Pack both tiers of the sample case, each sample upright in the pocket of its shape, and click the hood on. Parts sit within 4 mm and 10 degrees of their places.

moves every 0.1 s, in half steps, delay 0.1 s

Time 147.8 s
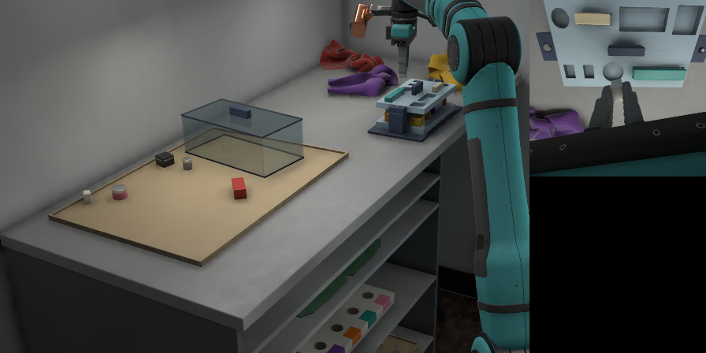C524 R589648748499600500458499409014

R555502562502528498500
R534502537500516498500
hold
R507498505500504500500
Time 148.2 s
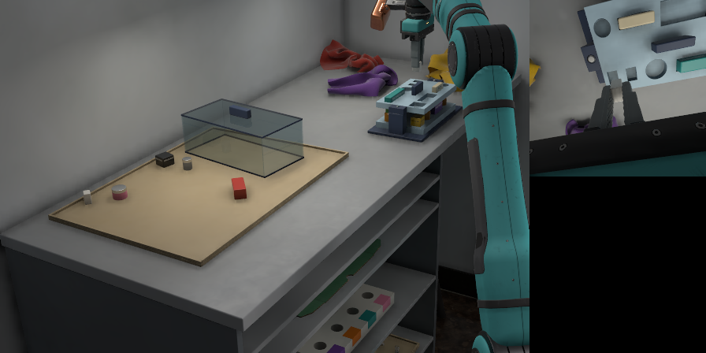C524 R598649758500600500445500417014

hold
hold
hold
hold
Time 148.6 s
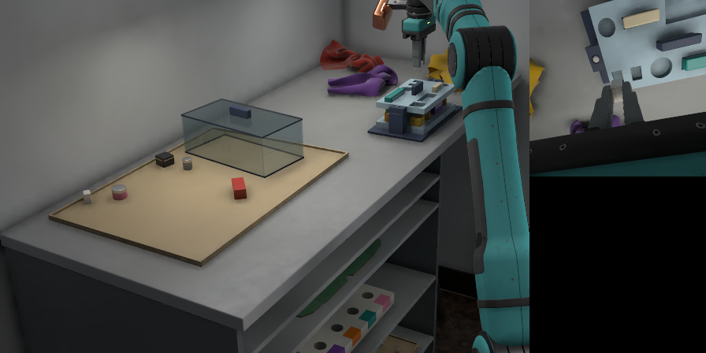C524 R598649758500600500444500417014

hold
hold
R500496496
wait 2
R502518496
R502538496
R502552496
R502548498
R500538498
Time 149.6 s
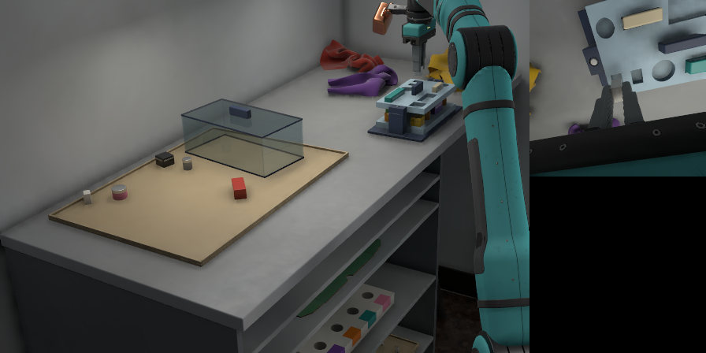C524 R598655758500600500444500417014

R500528498
hold
hold
hold
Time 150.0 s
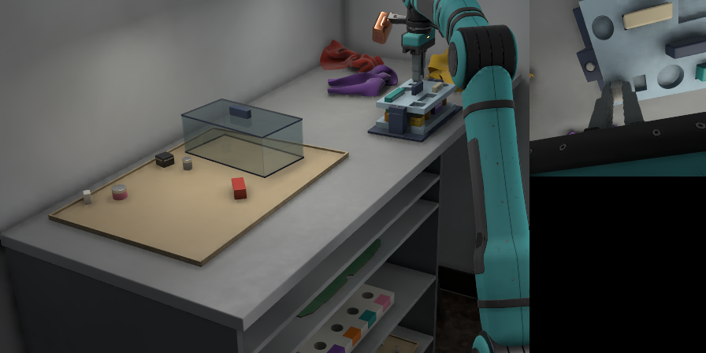C524 R598659758500600500444500417014

hold
R502498498500500500510
R502498498500500500506
hold
